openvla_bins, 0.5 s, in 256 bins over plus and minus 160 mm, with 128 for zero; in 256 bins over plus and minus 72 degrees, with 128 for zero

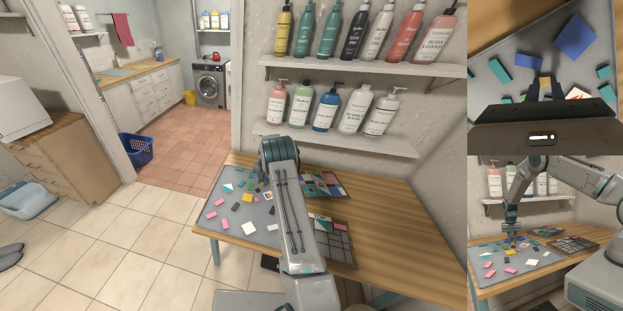R 160 152 980, 0 78 63, 81 37 -45, 22. Base. Camera 749, 0 -78 -62

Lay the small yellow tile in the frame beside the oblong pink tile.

135 118 112 128 127 127 45 128 128 128
